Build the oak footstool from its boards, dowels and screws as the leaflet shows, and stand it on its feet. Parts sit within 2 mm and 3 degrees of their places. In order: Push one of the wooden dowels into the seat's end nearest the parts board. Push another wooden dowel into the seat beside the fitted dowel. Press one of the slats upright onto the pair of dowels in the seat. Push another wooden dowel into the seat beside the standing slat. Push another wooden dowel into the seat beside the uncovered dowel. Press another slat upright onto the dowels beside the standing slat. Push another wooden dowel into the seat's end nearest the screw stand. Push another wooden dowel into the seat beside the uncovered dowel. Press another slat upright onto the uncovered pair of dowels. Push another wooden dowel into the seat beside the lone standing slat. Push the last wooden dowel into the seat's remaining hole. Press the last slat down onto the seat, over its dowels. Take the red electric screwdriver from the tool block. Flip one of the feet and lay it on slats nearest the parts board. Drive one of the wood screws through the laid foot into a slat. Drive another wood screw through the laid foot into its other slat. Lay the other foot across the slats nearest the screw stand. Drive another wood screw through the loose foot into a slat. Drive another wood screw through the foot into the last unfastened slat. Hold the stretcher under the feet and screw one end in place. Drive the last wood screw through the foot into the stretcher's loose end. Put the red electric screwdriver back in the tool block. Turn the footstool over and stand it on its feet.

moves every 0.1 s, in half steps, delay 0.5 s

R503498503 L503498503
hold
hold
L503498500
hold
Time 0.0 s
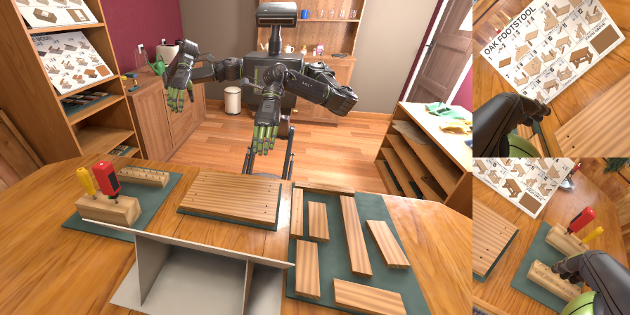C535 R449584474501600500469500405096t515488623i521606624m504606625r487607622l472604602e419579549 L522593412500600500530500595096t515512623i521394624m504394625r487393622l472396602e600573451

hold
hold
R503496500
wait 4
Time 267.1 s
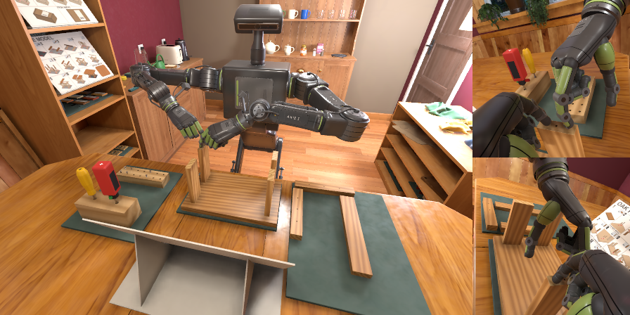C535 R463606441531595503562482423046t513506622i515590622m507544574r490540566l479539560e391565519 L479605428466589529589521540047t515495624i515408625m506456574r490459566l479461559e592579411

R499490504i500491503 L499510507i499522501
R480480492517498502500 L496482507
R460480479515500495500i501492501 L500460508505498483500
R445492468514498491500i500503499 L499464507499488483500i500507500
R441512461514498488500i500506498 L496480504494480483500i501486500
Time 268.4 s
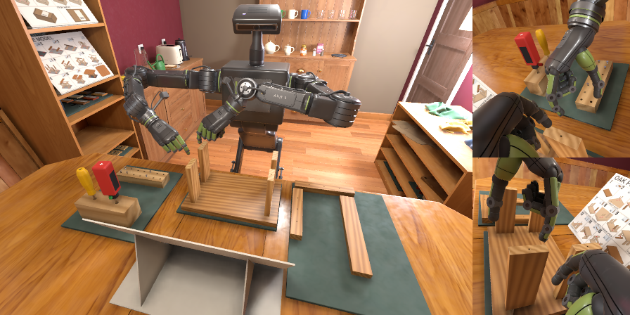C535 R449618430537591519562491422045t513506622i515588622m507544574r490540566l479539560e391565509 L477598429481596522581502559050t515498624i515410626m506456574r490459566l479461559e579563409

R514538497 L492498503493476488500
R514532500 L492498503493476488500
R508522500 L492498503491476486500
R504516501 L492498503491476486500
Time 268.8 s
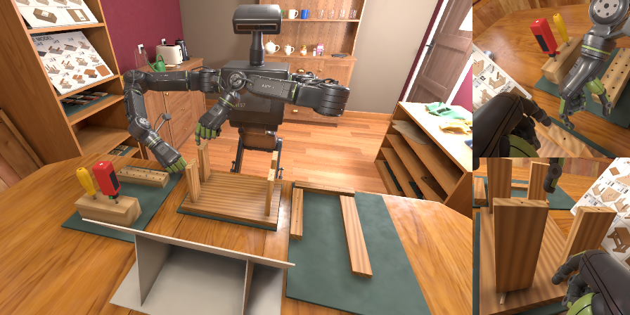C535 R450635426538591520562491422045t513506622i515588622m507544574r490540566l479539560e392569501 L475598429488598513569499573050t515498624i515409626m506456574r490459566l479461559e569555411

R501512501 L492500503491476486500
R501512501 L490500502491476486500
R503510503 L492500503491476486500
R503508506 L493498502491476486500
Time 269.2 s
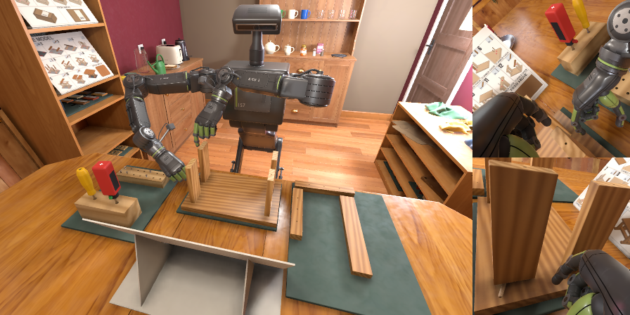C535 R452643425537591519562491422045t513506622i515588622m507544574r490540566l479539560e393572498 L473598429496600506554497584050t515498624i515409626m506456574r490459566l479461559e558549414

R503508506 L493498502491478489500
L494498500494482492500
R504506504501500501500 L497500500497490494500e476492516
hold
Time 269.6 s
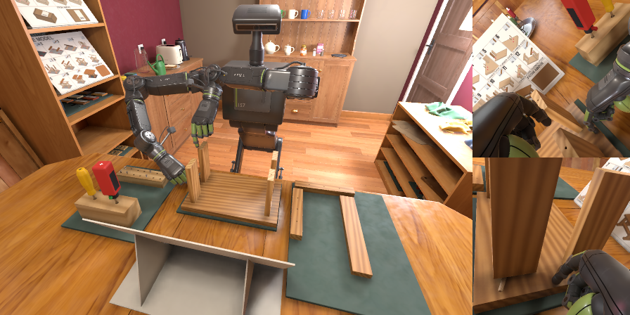C535 R452646425538591519562490422045t513506622i515588622m507544574r490540566l479539560e393573497 L471598429506600500537498593050t515498624i515409626m506456574r490459566l479461559e547545419

hold
hold
R502506504i499500501 L503512500
L503528500
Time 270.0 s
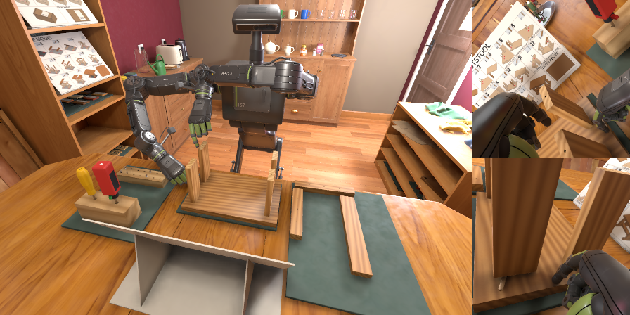C535 R452646425538591518562489422046t513506622i516589622m507544574r490540566l479539560e393574498 L469598429513599497524500597050t515498624i515409626m506456574r490459566l479461559e539543423

L503534500
L503536500
L503534500499500501500
L504528501
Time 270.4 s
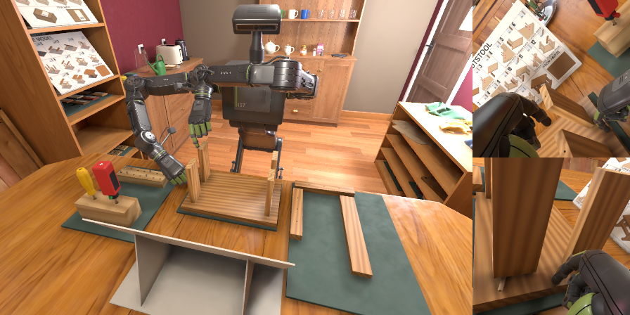C535 R452646425538591517562489422045t513506622i515588622m507544574r490540566l479539560e393574498 L469600429514599497524500597050t515498624i515409626m506456574r490459566l479461559e539544423

L501514501
Ri498500500 L501504501
hold
hold
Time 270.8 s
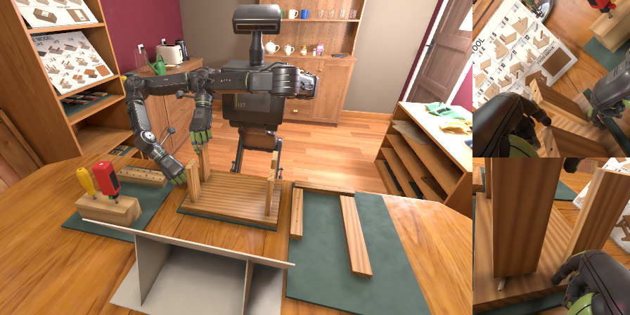C535 R452646425538591517562489422045t513506622i515588623m507544574r490540566l479539560e393574498 L469608429513599497524500597050t515498624i515409626m506456574r490459566l479461559e538548422

Lt500495500i500504500
hold
Lt500495500i500504500
Ri499500500 Lt500495500i500504500
Li500504500
Lt500496500i500504500
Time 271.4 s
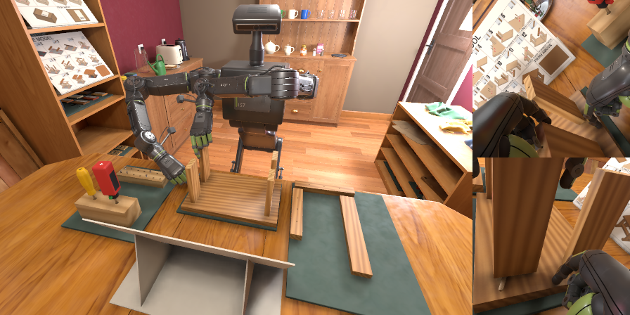C535 R452646425538591517562489422045t513506622i515588623m507544574r490540566l479539560e393574498 L469610429513599496524500597050t515498624i515409626m506456574r490459566l479461559e538549422

Ri499499500 Lt500496500i500499500
Lt500496500
Lt500501500i500500499
Ri499499500 Lt500491499i500511499m500500499r500500498l500500499
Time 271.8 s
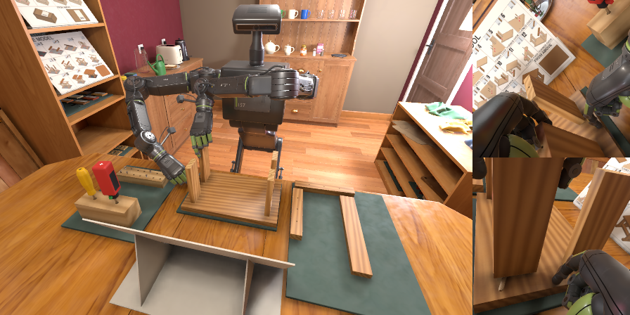C535 R452646425538591517562489422045t513506622i515588623m507544574r490540566l479539560e393574498 L469610429513599496524500597040t515491624i515415626m506456574r490459566l479461559e538549422

Lt501480497i501522498m500500497r500500497l500500497
Lt502472495i503529496
Lm500500497r500500497l501499497
Lt502470494i503530494m500500497r500500497
Lm500500497l501499498
Lm500500497r500500497l500500498
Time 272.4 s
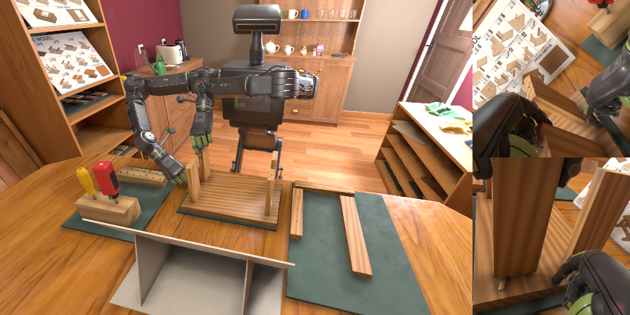C535 R452646425538591518562489422045t513506622i515588622m507544574r490540566l479539560e393574498 L469610429513599496524500597035t515487624i515417625m506456573r490459565l479461558e538549422

hold
Lm500500497r500499497l500500498
L503494503
L501492501m500500497r500499498l500499498
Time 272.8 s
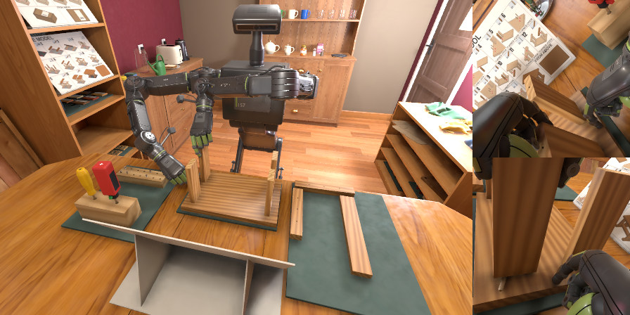C535 R452646425538591518562489422045t513506622i515588622m507544574r490540566l479539560e393574498 L469610429513599496524500597034t515486624i515418625m506456569r490460561l479459555e538549422

L501490501
L501488501t502470493m500499498r500499498
L503486500
L501482501
L501480501
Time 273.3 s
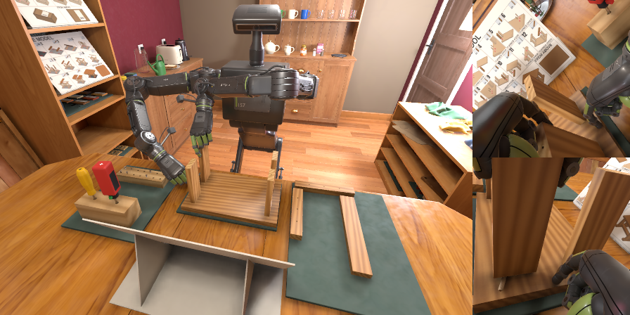C535 R452646425538591518562489422045t513506622i515588622m507544574r490540566l479539560e393574498 L469609429513599497524500597034t515486625i515418625m506456565r490459558l478459552e538549422

hold
hold
hold
Ri498499501 L501494501t501477496i501523496r500499500
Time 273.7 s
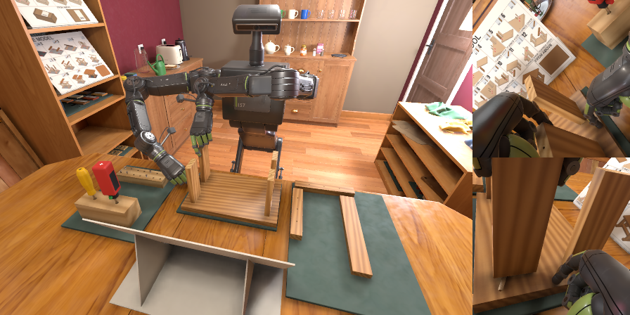C535 R452646425538591518562489422045t513506622i515588622m507544574r490540566l479539560e393574498 L469609429513599497524500597035t515486625i516418625m506455563r490458556l478459551e538548422

L501500501t500492499i500508499
R503510506 L503508500t500501500i500499500r500501500
R503512506 L504518501t501503500i501497500r500501500e494518497
L504524501t501504500i501495500e494528495
L501522501t500507500i500494500m500501505r500500503l500501501e494530495
Ri499499501 L501512501t499505500i499497500m500502505r500501504l501502505
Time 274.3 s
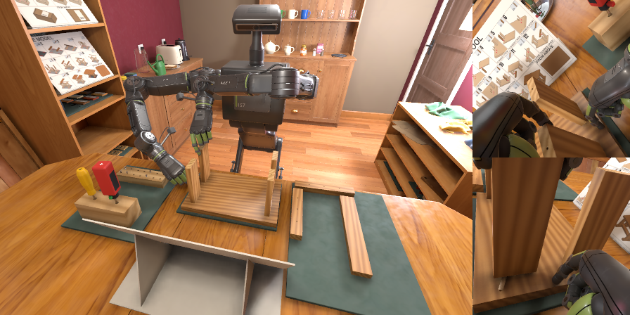C535 R452646425538591517562489422045t513506622i515588622m507544574r490540566l479539560e393574498 L469608429513599497524500597035t515486625i515417625m506455563r490457556l478459551e538548422

R502512504 Lt499502500i499501500m500500510r500501507l500501504
Ri500499500 Lm500499509l500501503
Lt500499500i500502500m499498509r500501504l500500502
Lt500496500i500505500r500500503l501501504
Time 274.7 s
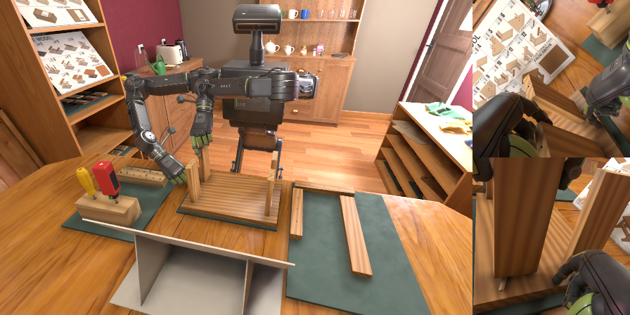C535 R452646425539591517562488422045t513506622i514588623m507544574r490540566l479539560e393574498 L469611429513599496524501597041t516490625i516413625m506455563r490458556l478459551e538552421

Li500505500m499499503
Ri500497501 Lt500496500i500501500m500499501
Lt500497500i500499500
Lt500497500
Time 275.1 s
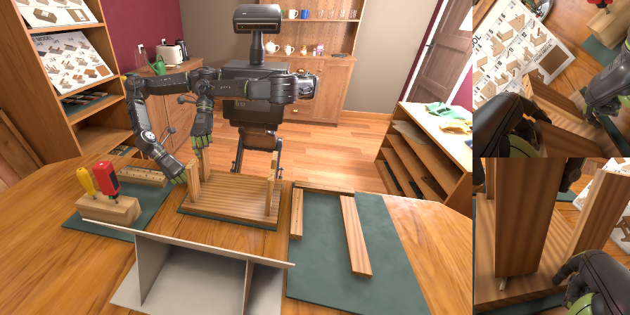C535 R452646426539591517561488422046t513506622i514589623m507544574r490540566l479539560e393574498 L469611429513599495524502597044t515494625i515412625m507458571r490459563l478461556e537553421

R503512506i500497500 Lt500497500
Lt500497500
Lt500497500
Lt501493499i501509500m500499500
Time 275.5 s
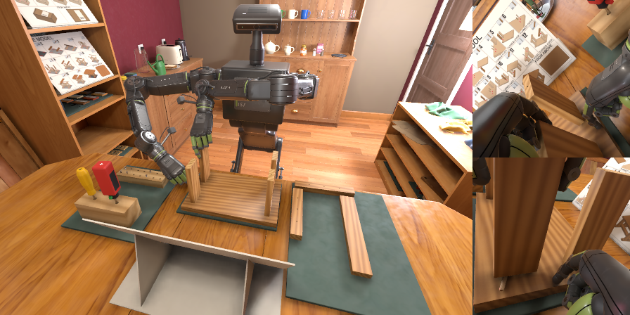C535 R452646425539591517561488422046t513506622i515589622m507544574r490540566l479539560e393574498 L469611429513599494524502597039t515489625i515414625m506457573r490459566l479461559e537553421

Lt502475495i502528496m500499498r500500497l500499498
Ri500496501 Lt504458488i504543489m500500497l501500497
Lt505454484i505546486m500500497r500500497l501500497
Lt505451482i506547484m500500497r500500497l501500497
Lm500500497
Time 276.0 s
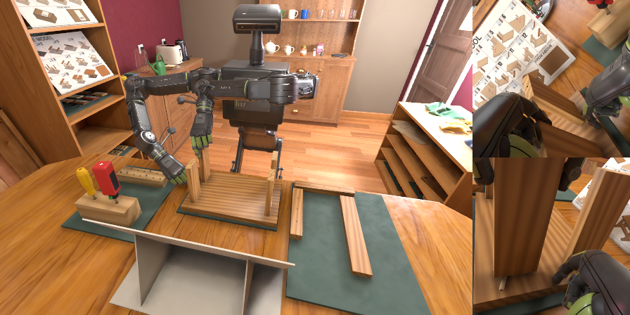C535 R452646425539591516561488422046t513506622i515589622m507544574r490540566l479539560e393574498 L469611429513599495524502597036t514487625i515414625m506457573r490459566l479461559e537553421

Ri499496501 Lm500500497r500500497l500500498
Lm500500497r500500497l500500498
hold
Lm500500497r499499497l500499498
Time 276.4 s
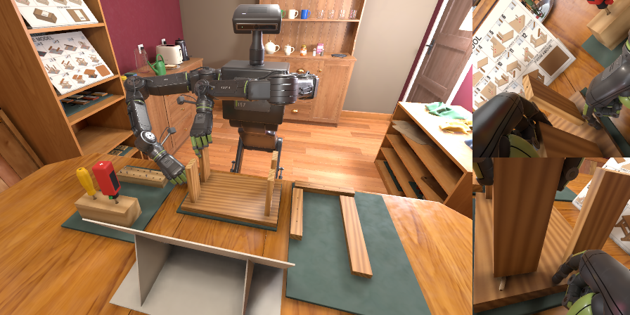C535 R452646425539591516561488422046t513506622i515589622m507544574r490540566l479539560e393574498 L469611429513599495524502597034t515486624i515418625m506456571r490460563l479461556e537553421

L501508499
Ri500495500 L503504497
L503500497t506452482m500500497r500499499l500499499
L501496496
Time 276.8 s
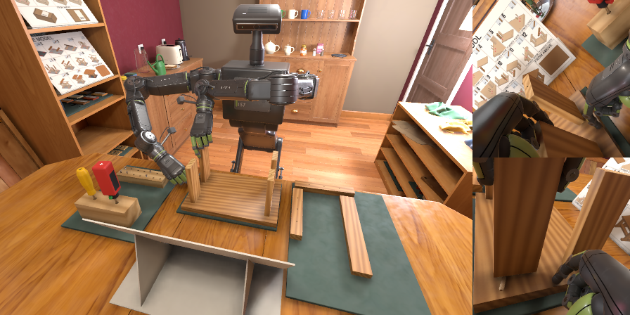C535 R452646425539591516561488422046t513506622i515589623m507544574r490540566l479539560e393574498 L469611429513599495524502597034t514485625i517417625m506455568r491460559l479461553e537553421

L501492496
L500486497t505452481m500500498r500498499l500499500
L500484497
L500482497
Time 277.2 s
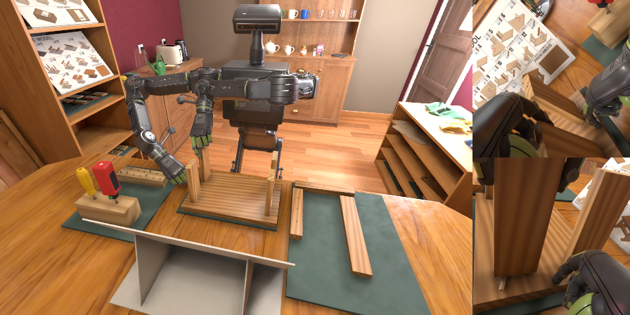C535 R452646425539591516561488422046t513506622i515589622m507544574r490540566l479539560e393574498 L469611429513599496524501597034t515485625i517417625m506455566r490459557l479460552e538553421

hold
L500482497499500501500
hold
Ri499496501
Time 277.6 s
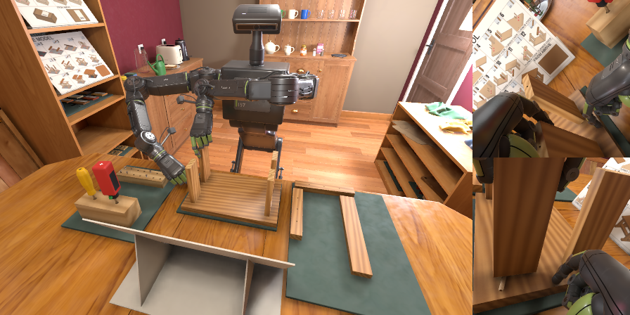C535 R452646425539591517561488422045t513506622i515588622m507544574r490540566l479539560e393574498 L469610429514599497524500597034t515485625i517417625m506455563r490457556l478458551e538553421

hold
L500484497499496501500
L500484497499488501500
Ri499495501 L497484497499486501500
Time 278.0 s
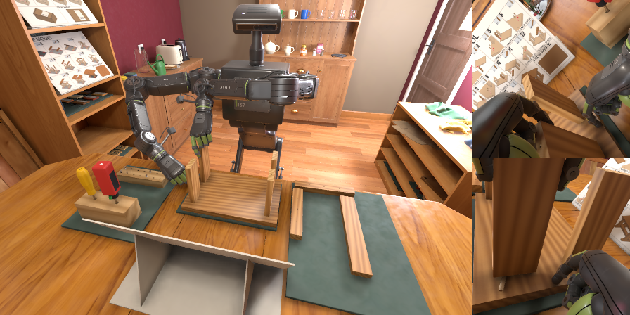C535 R452646425539591517561488422045t513506622i515588622m507544574r490540566l479539560e393574498 L469610429514599497525500597034t515485625i517417625m506455562r490457556l478458551e538552421

L497482497499488501500t506452481i503548483
L500482497499496501500
L503484497497514503500
L503484497497524503500
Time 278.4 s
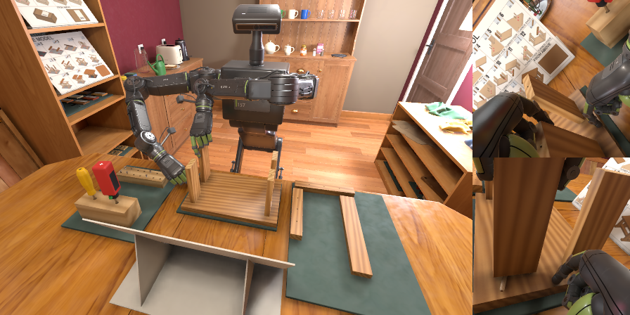C535 R452646425539591517561488422045t513506622i515588622m507544574r490540566l479539560e393574498 L469610429514599497523500597033t515485625i518417626m506455562r490457556l478458551e537553421

L503484497499522501500
hold
L499484499499490501500
L497482497499476501500
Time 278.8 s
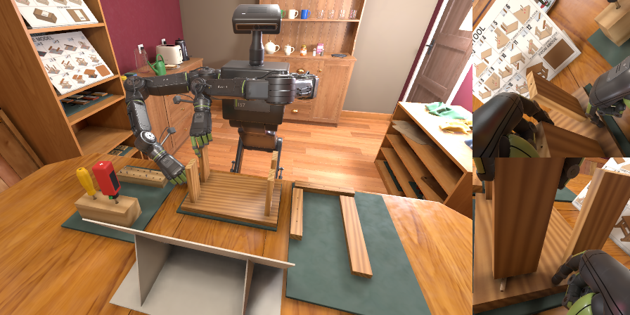C535 R452646425539591516561488422045t513506622i515588623m507544574r490540566l479539560e393574498 L469610429514599498518499598033t516485625i517417625m506455562r490457556l478458551e537553421

Ri498496500 L497482497499476501500
hold
L501486499499504501500
Ri499495500 L503486497499512501500
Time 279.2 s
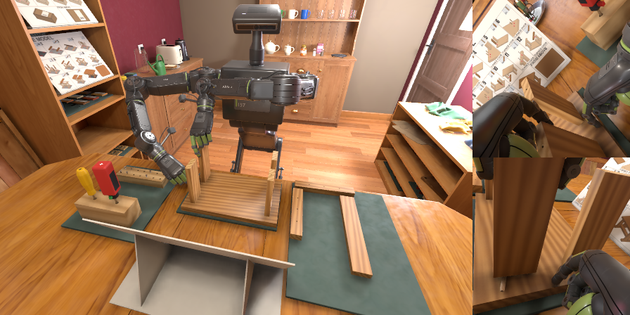C535 R452646425539591516561488422045t513506622i515588623m507544574r490540566l479539560e393574498 L470610429514599496529500596034t518485625i517417625m506455562r490457556l478458551e538552421

hold
L501486499499504501500
hold
Ri500496500
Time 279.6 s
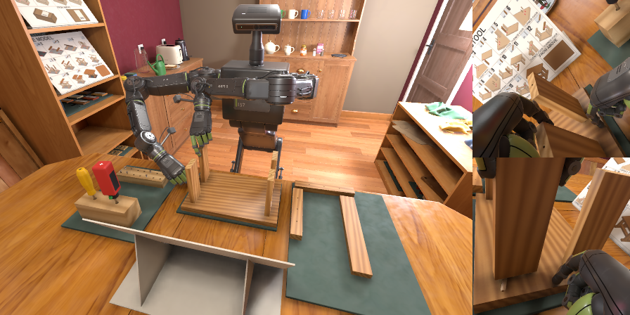C535 R452646425539591516561488422045t513506622i514589623m507544574r490540566l479539560e393574498 L469609429514599498518500598033t517485625i517417625m506455562r490457556l478458551e537553422

L500486497
hold
L500492497
Ri499495501 L501496499t502452481
